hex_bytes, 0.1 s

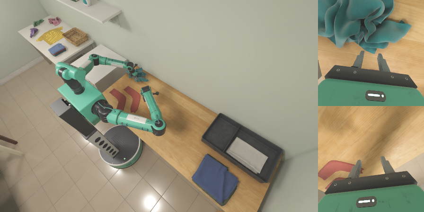R -191 1205 788, 1 100 -1, 32 -1 -95, 60. L -403 1345 1262, 5 100 5, 75 -1 -66, 42. Base. Camera 1415, -7 84 53, 100 8 0

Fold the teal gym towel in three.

8047FF80280080080074580C81C8748008008009EC800800800
